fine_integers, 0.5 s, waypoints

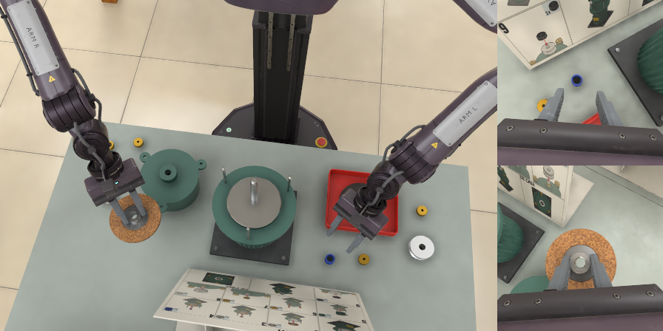R 537 -255 178, 40 30 -87, 61 -79 0, 30. L 490 221 74, 41 -28 -87, -56 -83 0, 49. Base. Camera 842 75 1178, -42 -8 -90, -16 99 -2
53689,-25484,17807,-27299,-9402,-7310,3013,48992,22071,7376,27672,-8492,7399,4937,0,0,0

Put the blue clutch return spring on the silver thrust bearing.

51798,-19648,28121,-28566,-6368,-7651,1876,52327,20578,6737,27684,-8491,7409,4937,-14,-13,1
